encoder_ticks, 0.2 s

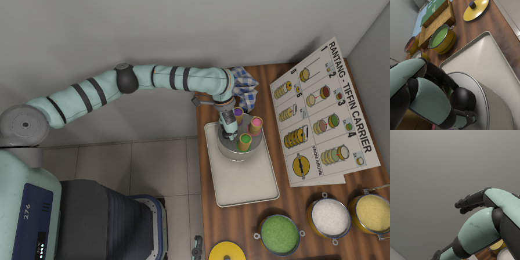R joints 50 -9 7 131 34 -90 110, 520 -81 1269, 54 84 10, 84 -54 5, 81, tips 13 -10 103, 18 89 104, 3 90 105. L joints 58 51 -33 69 118 -90 -25, 590 260 924, -1 2 -100, -37 93 2, 24, tips 13 -13 105, 13 -64 105, 6 -36 60. Torso joints 248. Base. Camera 504 -42 1707, -2 39 -92, 99 -9 -7
2619,1946,2130,3543,2431,1019,3298,81,13,-10,103,18,89,104,3,90,105,2703,2623,1669,2832,3389,1029,1767,24,13,-13,105,13,-64,105,6,-36,60,248,0,0,2048

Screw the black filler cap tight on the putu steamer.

2620,1947,2132,3542,2432,1019,3298,81,13,-10,103,18,89,104,3,90,105,2642,2683,1654,3011,3151,1204,2132,24,14,-13,105,13,-64,105,5,-36,62,248,0,0,2048
